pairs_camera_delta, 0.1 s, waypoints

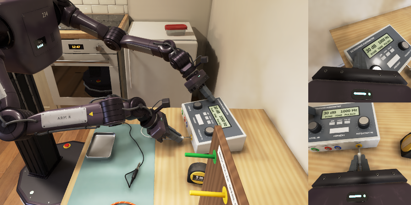R 87 127 800, 74 51 44, 11 55 -83, 11. L 238 -15 911, 64 77 -1, -57 46 -68, 0. Camera 581, 0 -83 -56

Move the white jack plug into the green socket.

R: position x=-18 y=+2 z=-1 rotation rx=+0.5 ry=-0.1 rz=+0.1 grip=-11 | L: position x=+0 y=+6 z=+4 rotation rx=+0.6 ry=-0.1 rz=+0.8 grip=+1
